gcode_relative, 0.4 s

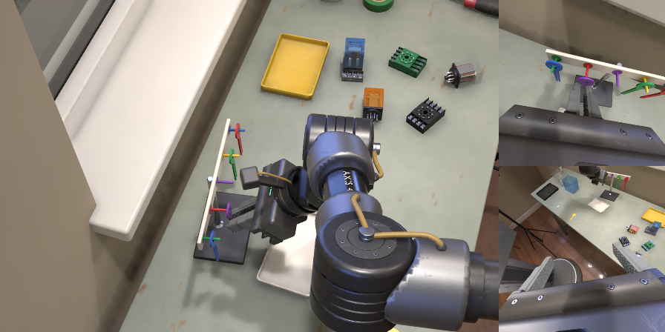R 463 0 376, -12 72 -68, 99 16 -1, 110. L 562 608 123, 40 56 -73, 81 -59 0, 8. Camera -34 809 1191, 52 -20 -83, -43 -90 -6

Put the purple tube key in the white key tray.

T2 G91 G1 X-13.9 Y-23.6 Z-6.0 A-12.5 B-9.6 C12.1 S0.0
